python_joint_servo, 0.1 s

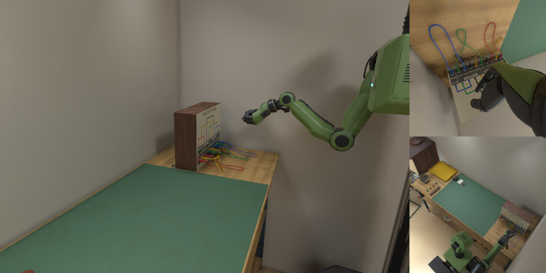R joints 15 -4 114 -69 -132, 622 -175 225, 90 -43 -8, 25 66 -71, 9, tips 15 30 124, 15 64 126, 6 44 75, -10 41 66. Torso joints 745. Base. Camera 292 1032 478, 40 -87 -28, -91 -42 1
arm.servo_j([0.265, -0.076, 1.990, -1.196, -2.297])
arm.gripper.move(0.009)
arm.move_thumb(0.015, 0.030, 0.124)
arm.move_index(0.015, 0.064, 0.126)
arm.move_middle(0.006, 0.044, 0.075)
arm.move_ring(-0.010, 0.041, 0.066)
torso.move(0.745)
base.move(0.000, 0.000, 0.000)

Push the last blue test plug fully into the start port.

finish()
